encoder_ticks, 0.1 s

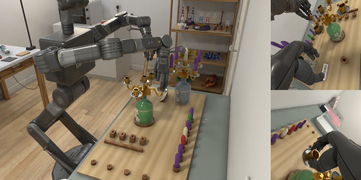R joints 106 -11 -108 49 81 -114 122, 552 -19 1026, -5 -14 -99, 30 -95 12, 22, tips 17 26 125, 24 63 126, 6 63 125, -10 43 56, -22 41 51. L joints 137 78 -120 124 108 -59 -7, 378 258 1056, 0 0 -100, -64 77 0, 45, tips 15 -16 124, 24 -76 125, 6 -77 125, -10 -40 66, -22 -39 59. Torso joints 284. Base. Camera 805 -1046 1571, -32 82 -48, 93 36 -2
3259,1924,821,2609,2968,746,3439,22,17,26,125,24,63,126,6,63,125,-10,43,56,-22,41,51,3603,2934,682,3454,3281,1371,1968,45,15,-16,124,24,-76,125,6,-77,125,-10,-40,66,-22,-39,59,284,0,0,2048

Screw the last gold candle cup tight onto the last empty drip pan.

3250,1987,870,2733,2902,782,3393,25,17,25,124,24,65,126,6,65,125,-10,43,56,-21,41,51,3555,2938,725,3455,3270,1367,1972,45,15,-16,124,24,-76,125,6,-77,125,-10,-40,65,-21,-39,59,287,0,0,2048
